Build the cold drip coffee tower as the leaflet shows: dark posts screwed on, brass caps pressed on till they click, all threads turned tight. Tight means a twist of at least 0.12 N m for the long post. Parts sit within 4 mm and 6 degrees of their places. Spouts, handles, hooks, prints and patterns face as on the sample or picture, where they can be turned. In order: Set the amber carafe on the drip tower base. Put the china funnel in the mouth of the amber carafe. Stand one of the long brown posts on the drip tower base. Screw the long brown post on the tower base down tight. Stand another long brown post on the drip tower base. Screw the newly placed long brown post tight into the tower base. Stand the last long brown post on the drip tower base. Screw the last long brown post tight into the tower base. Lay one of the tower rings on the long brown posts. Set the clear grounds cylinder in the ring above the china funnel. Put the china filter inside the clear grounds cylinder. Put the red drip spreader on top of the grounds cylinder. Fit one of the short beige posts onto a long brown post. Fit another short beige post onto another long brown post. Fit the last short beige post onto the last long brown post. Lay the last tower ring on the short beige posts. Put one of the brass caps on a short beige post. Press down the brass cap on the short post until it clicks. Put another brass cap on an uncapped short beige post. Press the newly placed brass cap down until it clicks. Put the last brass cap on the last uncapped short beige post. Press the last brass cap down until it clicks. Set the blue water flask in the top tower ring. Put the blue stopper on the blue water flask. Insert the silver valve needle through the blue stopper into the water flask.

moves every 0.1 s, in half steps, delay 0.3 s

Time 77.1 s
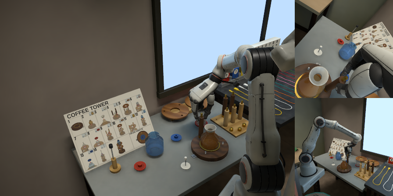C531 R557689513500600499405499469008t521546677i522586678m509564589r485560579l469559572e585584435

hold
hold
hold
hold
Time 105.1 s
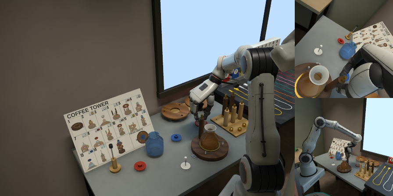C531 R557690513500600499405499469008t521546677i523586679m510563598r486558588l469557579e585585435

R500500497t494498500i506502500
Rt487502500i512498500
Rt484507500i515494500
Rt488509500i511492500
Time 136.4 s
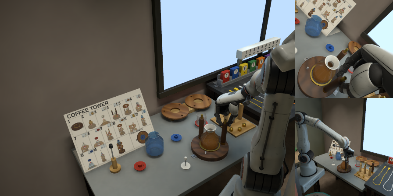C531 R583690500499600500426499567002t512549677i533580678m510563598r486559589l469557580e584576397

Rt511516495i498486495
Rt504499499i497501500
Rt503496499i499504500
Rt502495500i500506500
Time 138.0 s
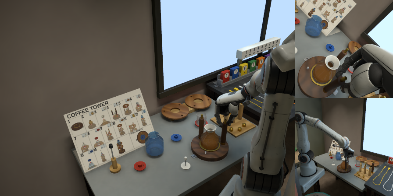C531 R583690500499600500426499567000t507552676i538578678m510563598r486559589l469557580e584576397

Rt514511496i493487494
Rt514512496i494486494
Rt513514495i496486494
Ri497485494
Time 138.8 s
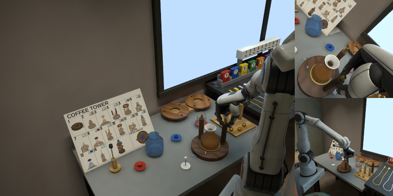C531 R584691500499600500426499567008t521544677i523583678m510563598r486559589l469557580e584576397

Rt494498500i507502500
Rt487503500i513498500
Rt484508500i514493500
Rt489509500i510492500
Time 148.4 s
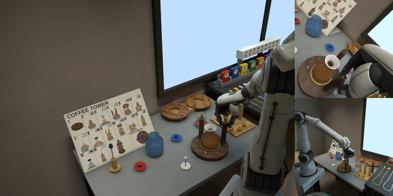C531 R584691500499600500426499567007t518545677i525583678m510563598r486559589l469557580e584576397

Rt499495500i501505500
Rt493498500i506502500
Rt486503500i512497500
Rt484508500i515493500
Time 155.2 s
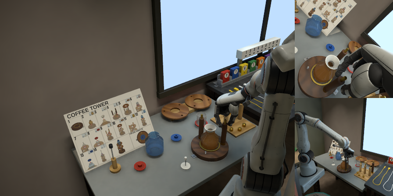C531 R583691500499600500426499567000t504550676i539579678m510563598r486559589l469557580e584576397

Rt513508498i494488495
Rt513510498i494488495
Rt513511497i493488494
Rt513512496i493487494
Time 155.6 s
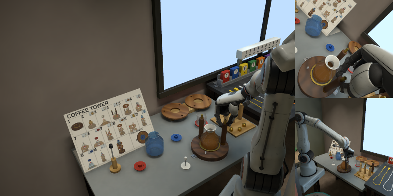C531 R583691500499600500426499567000t509550677i536579678m510563598r486559589l469557580e584576397

Rt513513495i494486494
Rt512515495i495485494
Rt511516495i497485495
Rt504499500i498502500
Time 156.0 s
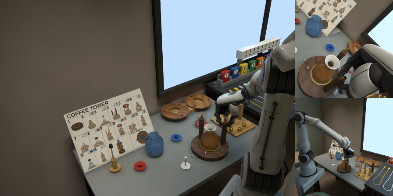C531 R583691500499600500426499567006t515546677i529582678m510563598r486559589l469557580e584576397

Rt502497499i500504500
Rt501496500i500506500
Rt498497500i503504500
Rt491500500i509500500
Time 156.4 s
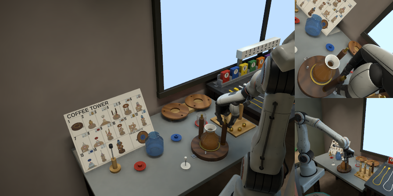C531 R584691500499600500426499567010t521543677i523584678m510563598r486559589l469557580e584576397

R500500500t485505500i514495500
Rt485508500i514492500
Rt492509500i507492500
Rt502511499i499490498
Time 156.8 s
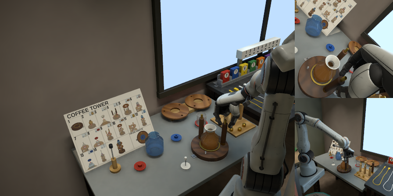C531 R583691500499600500426499567014t515540677i530587678m510563598r486559589l469557580e584576397

Rt510514498i493486496
Rt511514498i492484495
Rt512508499i493488496
Rt513508499
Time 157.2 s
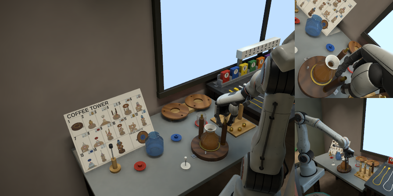C531 R583691500499600500426499567000t506552676i539578678m510563598r486559589l469557580e584576397

Rt514508498i494489495
Rt513509497i494488494
Rt513510496i493487494
Rt513512496
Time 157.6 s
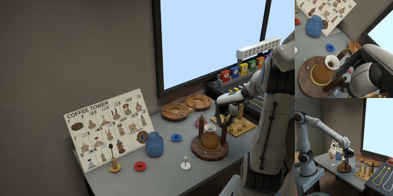C531 R583691500499600500426499567000t510551677i535579679m510563598r486559589l469557580e584576397

Rt513514495i496486494
Rt512515495i497485494
hold
Rt504497500i498503500
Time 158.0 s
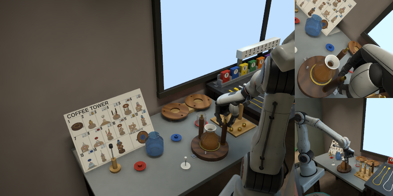C531 R584691500499600500426499567006t515546677i527582678m510563598r486559589l469557580e584576397

R496498496t502495500i499506500
Rt500495500i501506500
Rt494498500i507503500
Rt487503500i513498500
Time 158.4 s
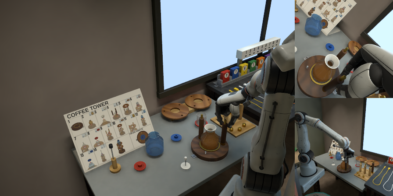C531 R584691500499600500426499567010t520543677i523584678m510563598r486559589l469557580e584576397

Rt485508500i515493500
Rt489509500i510491500
Rt498510500i502490499
Rt507513499i495487497
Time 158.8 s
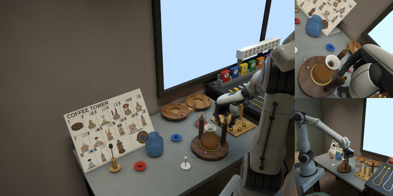C531 R583691500499600500426499567013t511541677i533587678m510563598r486559589l469557580e584576397

Rt512514498i492485495
Rt513508499i493488496
hold
Rt513508498i494488495
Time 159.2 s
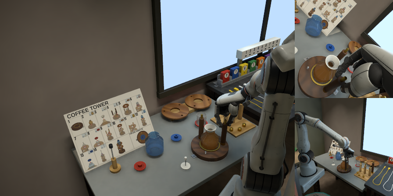C531 R583691500499600500426499567000t507552677i538578678m510563598r486559589l469557580e584576397

Rt512510497i493488494
Rt513511496i493488494
Rt514513496i494487494
Rt513514495i495486494
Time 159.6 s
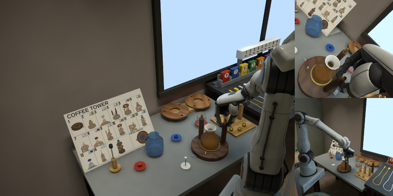C531 R583691500499600500426499567002t510549677i535580679m510563598r486559589l469557580e584576397

Rt513515495i496486494
hold
Rt506498500i497502500
Rt505495500i499505500
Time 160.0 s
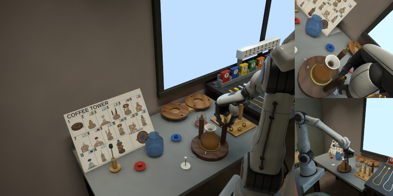C531 R583691500499600500426499567006t515545677i526582678m510563598r486559589l469557580e584576397

Rt504494500i499506500
Rt497497500i504504500
Rt489501500i510500500
R500500500t485506500i515495500
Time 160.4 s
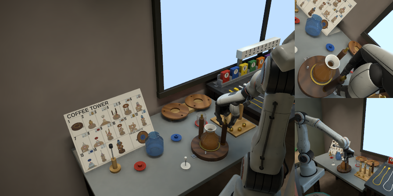C531 R583691500499600500426499567012t521541677i523586677m510563598r486559589l469557580e584576397

Rt486509500i513492500
Rt495509500i506491500
Rt504512499i497488498
Rt511514498i493485496
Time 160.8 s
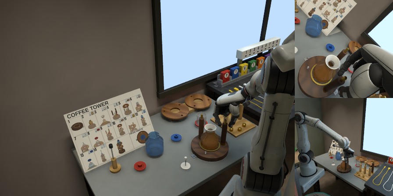C531 R583691500499600500426499567010t508543677i536585678m510563598r486559589l469557580e584576397

Rt513509499i493488496
hold
Rt513508499i494489495
Rt514508498i494489495
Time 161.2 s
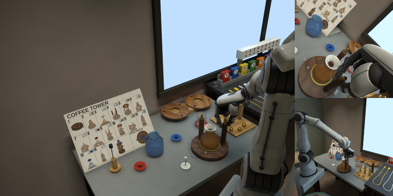C531 R583691500499600500426499567000t507552676i538578678m510563598r486559589l469557580e584576397

Rt515509497i493488494
Rt515510496i493487494
Rt515510496i493487494
Rt516511496
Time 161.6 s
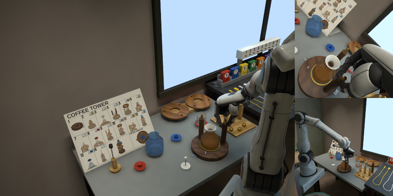C531 R583691500499600500426499567000t509551676i534580678m510563598r486559589l469557580e584576397

Ri497486495
Rt509494501i497503500
Rt508491502i498505501
Rt507490502i499507501
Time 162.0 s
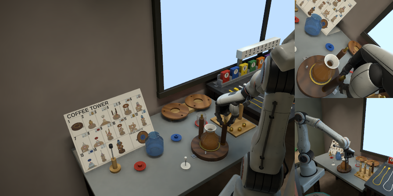C531 R584691501499600500426499567001t514550675i525581677m510563598r486559589l469557580e584576398

Rt501496500i502504500
Rt492500500i508501500
Rt486504500i514497500
Rt484508500i514493500
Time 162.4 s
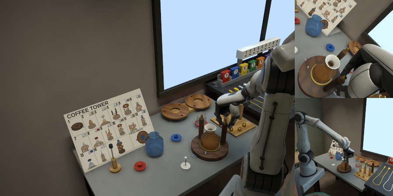C531 R583691500499600500426499567014t521540677i522587678m510563598r486559589l469557580e584576397

Rt491509500i509492500
Rt500510499i500490498
Rt509513498i494486496
Rt512514498i492484495
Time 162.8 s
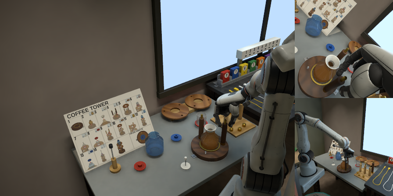C531 R583691500499600500426499567007t505545677i539583678m510563598r486559589l469557580e584576397

Rt513508500i494488496
Rt513508499i494489495
Rt513508498i493489495
Rt514508497i493488494
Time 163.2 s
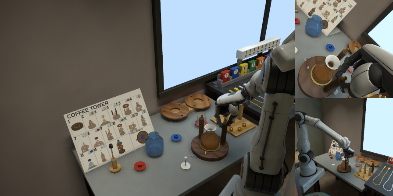C531 R583691500499600500426499567000t507552676i537578678m510563598r486559589l469557580e584576397

Rt515509497i493488494
Rt515510497i494487494
Rt516510497i495487495
Ri497486495
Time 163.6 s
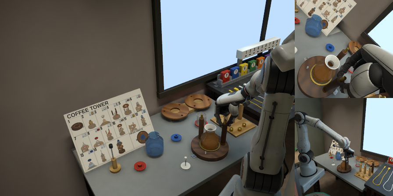C531 R583691500499600500426499567000t510551676i532581678m510563598r486559589l469557580e584576397

Rt515511496
Rt509492501i498504500
Rt508489502i499507501
R494498492t506490502i500507501
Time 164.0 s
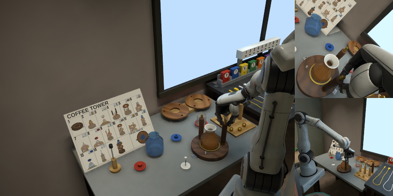C531 R584691501499600500426499567000t514551675i524581677m510563598r486559589l469557580e584576398

Rt497497500i505503500
Rt488502500i511499500
Rt484507500i514494500
Rt487508500i512493500
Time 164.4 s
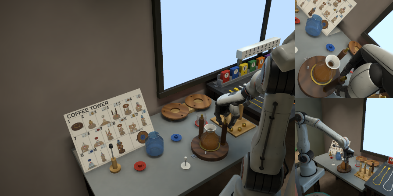C531 R583691500499600500426499567014t521540677i523587678m510563598r486559589l469557580e584576397

Rt496509500i504491499
Rt506512499i496488497
Rt512515498i493485495
Rt513509499i494488496
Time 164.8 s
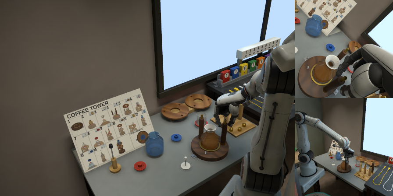C531 R583691500499600500426499567005t504547677i540581678m510563598r486559589l469557580e584576397

Ri494488496
Rt513508498
Rt513508498i493488495
Rt515509497i493488494
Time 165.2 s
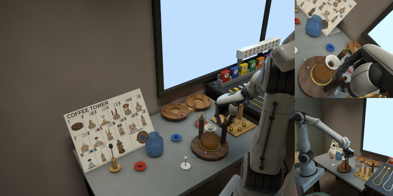C531 R583691500499600500426499567000t508552677i537578678m510563598r486559589l469557580e584576397

Rt516510497i493488494
Rt516510496i494487494
Rt516511496i495486494
Ri497486495
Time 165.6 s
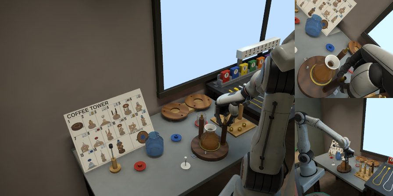C531 R583691500499600500426499567000t510551676i531581678m510563598r486559589l469557580e584576397

Rt509493501i497503500
Rt508490502i499506501
Rt508490501i500507500
Rt500496500i503504500
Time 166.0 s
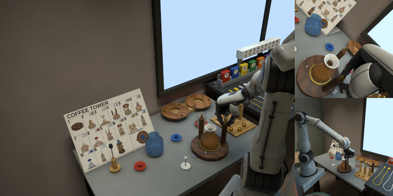C531 R584691501499600500426499567000t514550675i523581677m510563598r486559589l469557580e584576398

Rt491500500i509501500
Rt485505500i514496500
Rt485509500i514492500
Rt492509500i507492500
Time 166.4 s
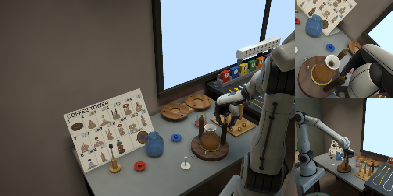C531 R583691500499600500426499567015t520540676i525588678m510563598r486559589l469557580e584576397

Rt502511499i499490498
Rt510514498i493486496
Rt511514498i492485495
Rt512508499i494488496
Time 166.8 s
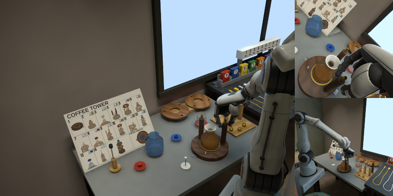C531 R583691500499600500426499567002t504549676i540580678m510563598r486559589l469557580e584576397

Rt513508499i495489496
Rt514508498i494489495
Rt514509497i493488494
Rt515509497i493488494
Rt515510497i494487494
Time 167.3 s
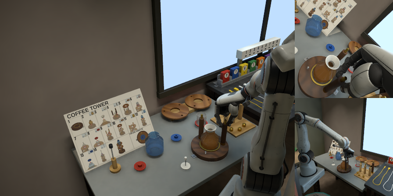C531 R583691500499600500426499567000t508552676i536579678m510563598r486559589l469557580e584576397

Rt516510497i495487495
Rt515511497
Ri499487496
Rt508491501i498505500
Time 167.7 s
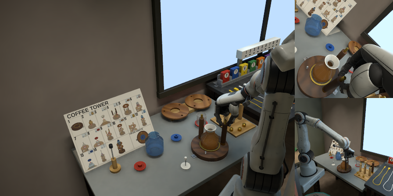C531 R584691501499600500426499567000t511551675i528581678m510563598r486559589l469557580e584576398

Rt508488501i499508500
Rt506490501i501507500
Rt496498500i507503500
Rt487503500i512497500
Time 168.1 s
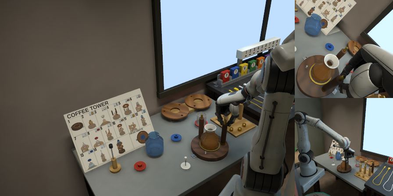C531 R584691501499600500426499567002t515549675i523582677m510563598r486559589l469557580e584576398

Rt484507500i514493500
Rt489509500i510492500
Rt498510500i502491499
Rt507513499i495487497
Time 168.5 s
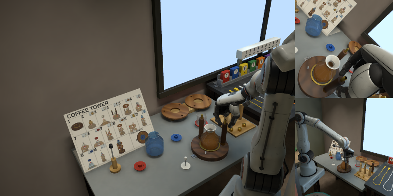C531 R583691500499600500426499567014t514540676i530587677m510563598r486559589l469557580e584576397

Rt512514498i493485495
Rt513508499i494488496
Ri494489496
Rt513508498i493489495
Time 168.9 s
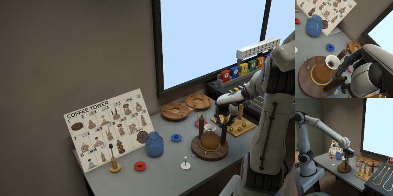C531 R583691500499600500426499567000t506552676i538578677m510563598r486559589l469557580e584576397

Rt514508498i493488495
Rt515509497i493488494
Rt515510497i494487495
Rt516510496i495487494
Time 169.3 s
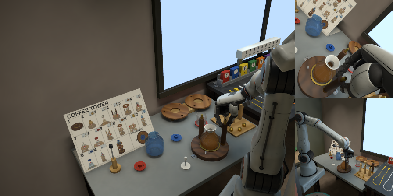C531 R583691500499600500426499567000t508551676i534580678m510563598r486559589l469557580e584576397

Ri496486495
Rt515511497
Rt509493502i498503501
Rt508490502i499507501
